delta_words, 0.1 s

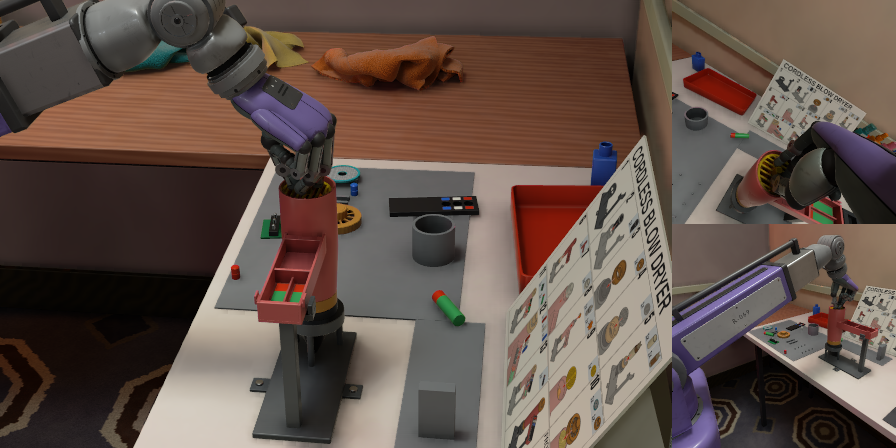R -57 558 1095, -3 99 14, 96 7 -26, 2, tips 15 38 122, 24 62 123, 6 49 122, -8 29 67, -18 31 60. Base. Camera 795, -2 49 87, 100 4 0

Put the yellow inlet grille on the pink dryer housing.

R right 0 open 7t500495500i500505500m500507500r500500501l501500500 B500500500
